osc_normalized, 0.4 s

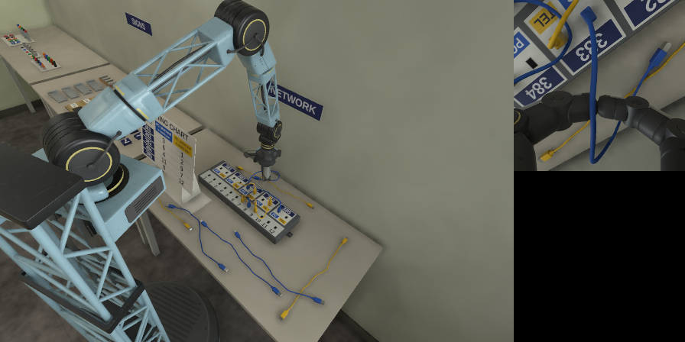R 664 -247 114, 0 0 -100, 86 51 0, 0, tips 0 -13 158, 30 111 168, 0 7 160, -30 112 167. Base. Camera -250 -558 1050, 68 26 -69, 41 -91 6

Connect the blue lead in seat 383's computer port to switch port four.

[0.001, 0.034, 0.264, 0.000, 0.001, 0.099, 1.00, 0.000, 0.000, 0.000, 0.000, 0.000, 0.000, 0.000, 0.000, 0.000, 0.000, -0.022, 0.013, 0.000, 0.000, 0.000]
